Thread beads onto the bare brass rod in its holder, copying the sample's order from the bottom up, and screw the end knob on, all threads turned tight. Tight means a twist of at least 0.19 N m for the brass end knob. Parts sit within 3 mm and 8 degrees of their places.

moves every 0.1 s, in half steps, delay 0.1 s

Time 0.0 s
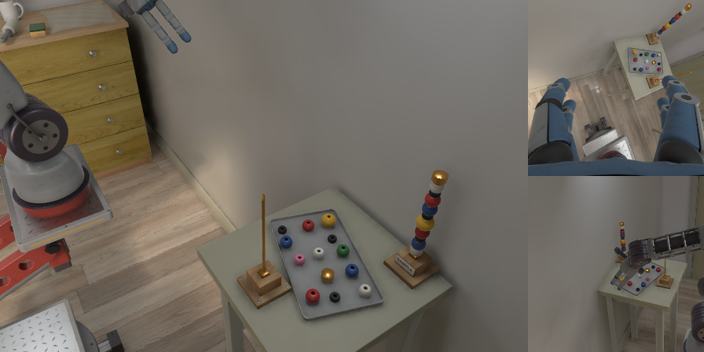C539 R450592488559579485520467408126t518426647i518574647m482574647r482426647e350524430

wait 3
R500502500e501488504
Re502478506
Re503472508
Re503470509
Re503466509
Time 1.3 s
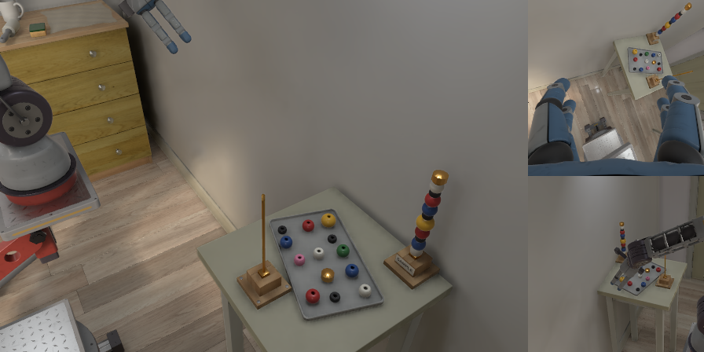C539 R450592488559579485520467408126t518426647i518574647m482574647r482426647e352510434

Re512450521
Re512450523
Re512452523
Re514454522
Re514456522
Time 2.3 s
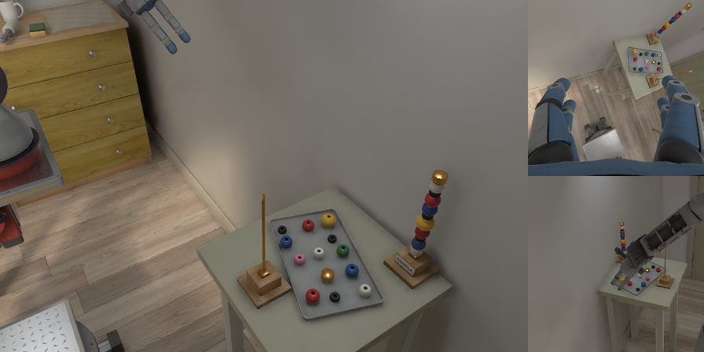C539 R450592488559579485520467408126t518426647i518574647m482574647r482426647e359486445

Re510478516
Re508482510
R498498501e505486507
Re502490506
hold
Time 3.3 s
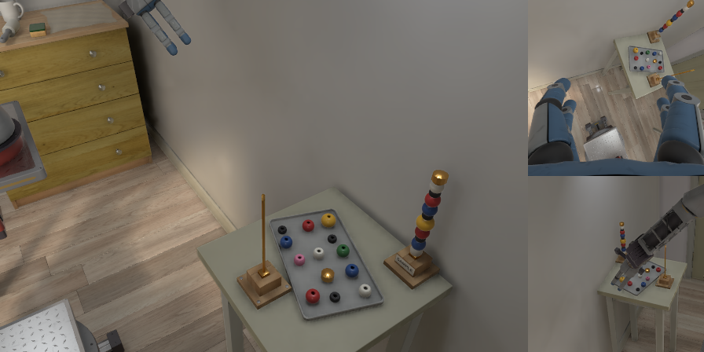C539 R451594488557581485520469407126t518428647i518572647m482572647r482428647e363479450

R533560497515512524500t500510500i500490500m500490500r500510500
R550568497521514524500t500509500i500490500m500490500r500510500
R564572496525514523500t500507500i500490500m500490500r500510500
R579568489527514516500t500505500i500489500m500489500r500511500
R587564482526514508500t500505500i500489500m500489500r500511500
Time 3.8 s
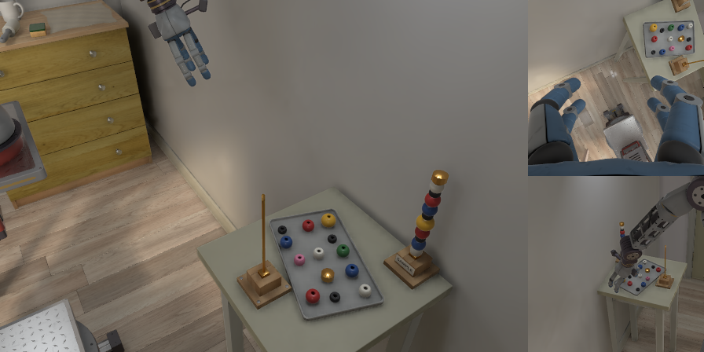C539 R463611487538592495514489402098t518442647i518556647m482556647r482444647e380484457

R591556474525514499500t500506500i500489500m500489500r500511500
R592550467522512496500t500507500i500489500m500489500r500511500
R591544457516510492500t500508500i500489500m500489500r500511500
R591542451513510489500t500508500i500489500m500489500r500511500
R586538444510510486500t500509500i500489500m500489500r500511500
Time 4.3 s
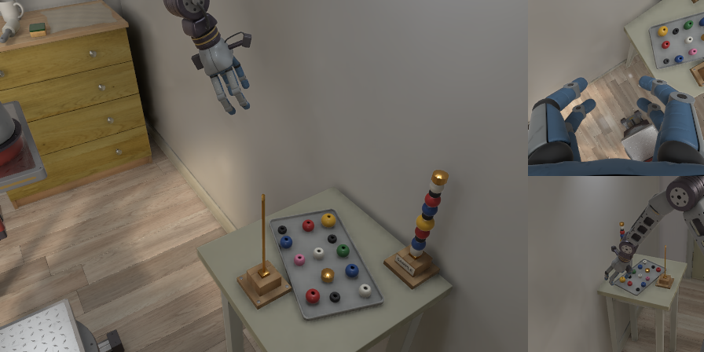C539 R487624479540591508503507400070t518453647i518539647m482539647r482461647e402494456

R584536438507510485500t500509500i500489500m500489500r500511500
R578534432505510483500t500509500i500494500m500494500r500506500
R576534426503508484500t500509500i500494500m500494500r500506500
R572532421500506483500t500510500
R569534418498506482500t500506500
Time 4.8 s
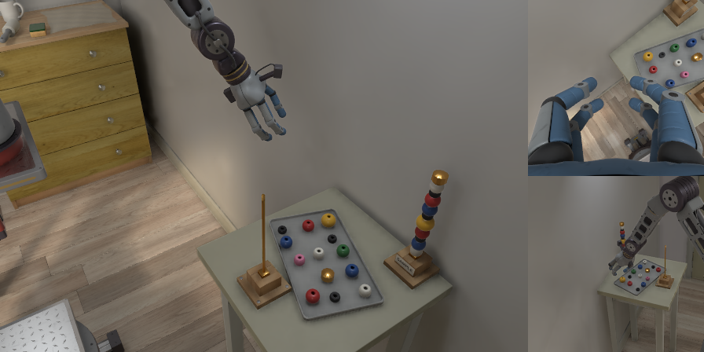C539 R508634462552585509496512401044t518467647i518527647m482527647r482473647e418504449

R565534413496508482500t500505500
R560534411494506483500
R555536410493506481500
R551540410491504482500
R544546410490504483500
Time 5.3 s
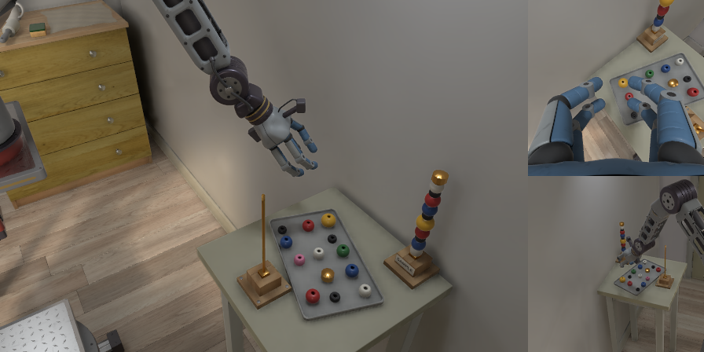C539 R524643439565576502492509401035t518474647i518525647m482525647r482475647e430516439

R538550410490506483500
R530562417490506484500
R524572424490504489500
R515582448493504492500
R506584470496502495500
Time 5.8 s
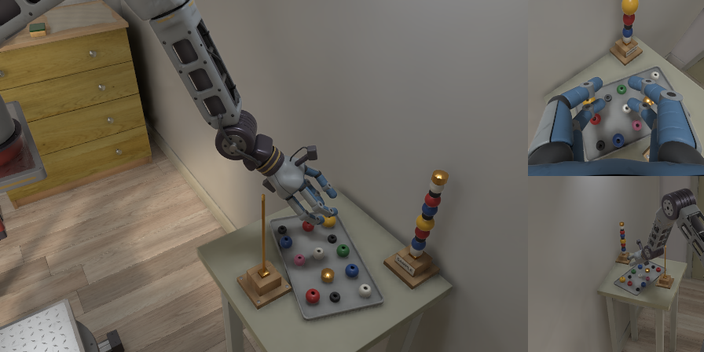C539 R533658417574567493489501401035t518474647i518525647m482525647r482475647e440532428

R500566487
R498540494
R498518501499502498500
hold
R501500502
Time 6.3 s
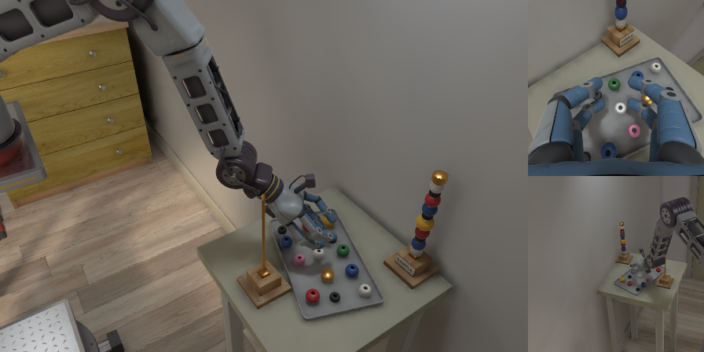C539 R533671414575566491488500401035t518474647i518525647m482525647r482475647e446544425

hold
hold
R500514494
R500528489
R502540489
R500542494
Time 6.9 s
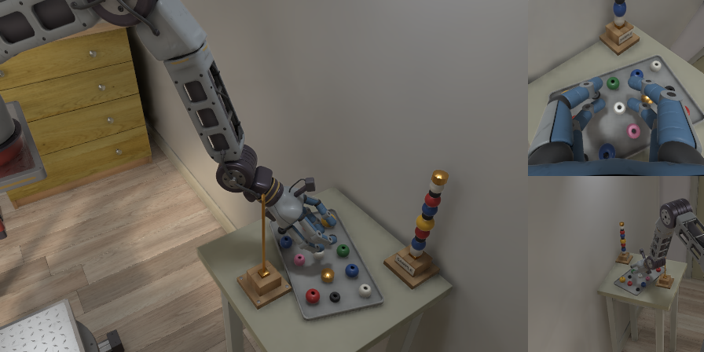C539 R533673413575566491488500401035t518474647i518525647m482525647r482475647e447547425

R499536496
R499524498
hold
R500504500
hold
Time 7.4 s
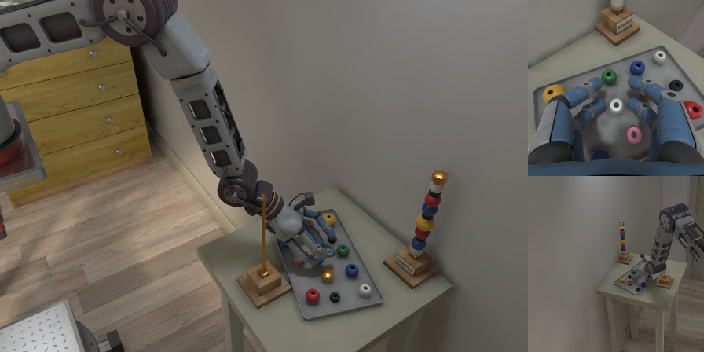C539 R533681412575566491488500401035t518474647i518525647m482525647r482475647e449553424

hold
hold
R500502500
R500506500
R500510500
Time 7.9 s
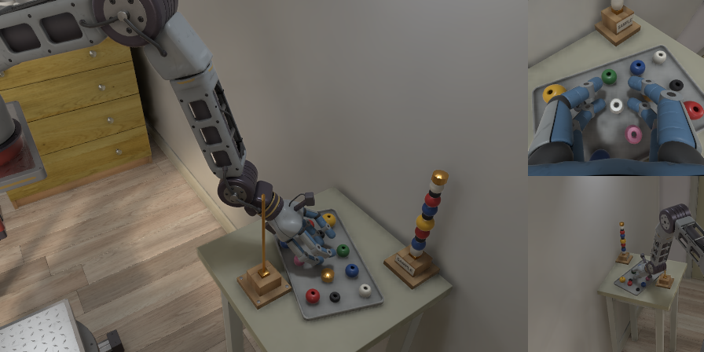C539 R533681412575566491488500401035t518474647i518525647m482525647r482475647e449554424

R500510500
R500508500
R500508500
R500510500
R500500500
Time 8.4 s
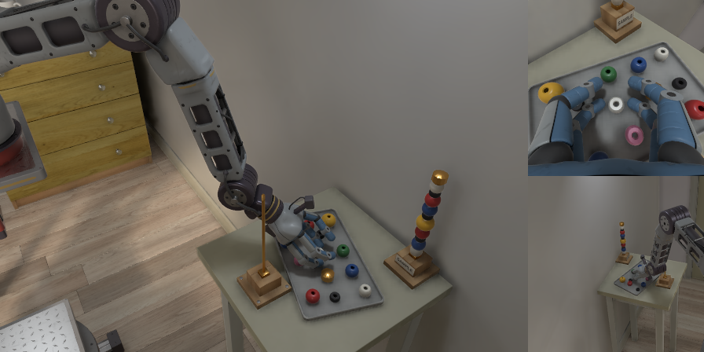C539 R533683412575565491488500401035t518474647i518525647m482525647r482475647e450556423

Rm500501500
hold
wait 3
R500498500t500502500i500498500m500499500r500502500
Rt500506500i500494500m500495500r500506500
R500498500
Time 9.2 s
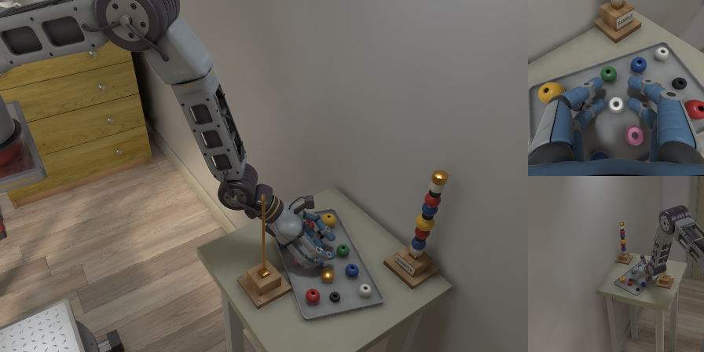C539 R533683412575566491488500401033t518475647i518524647m482525647r482476647e450555423

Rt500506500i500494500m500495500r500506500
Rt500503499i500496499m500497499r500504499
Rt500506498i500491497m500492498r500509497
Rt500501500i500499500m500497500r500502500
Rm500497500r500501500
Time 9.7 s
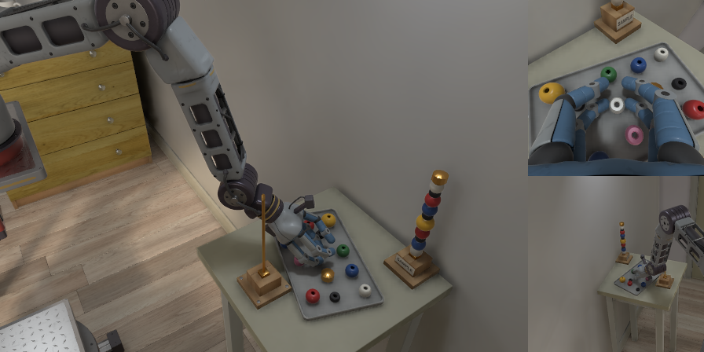C539 R533683412575566491488500401014t518484646i518514645m482520646r482482646e450555423

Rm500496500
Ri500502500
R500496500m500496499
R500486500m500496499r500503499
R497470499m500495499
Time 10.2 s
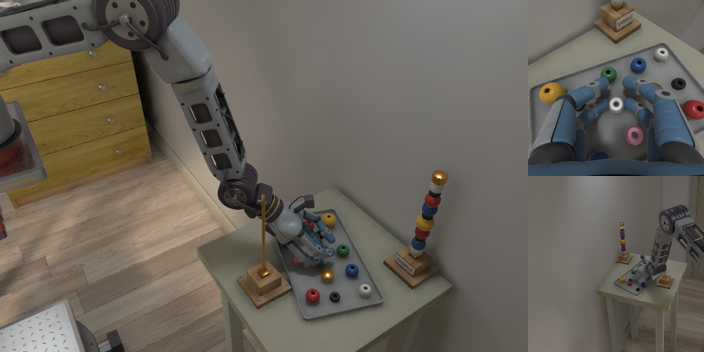C539 R533682412575566491488500401018t518483647i518517646m482519647r482481647e450555423

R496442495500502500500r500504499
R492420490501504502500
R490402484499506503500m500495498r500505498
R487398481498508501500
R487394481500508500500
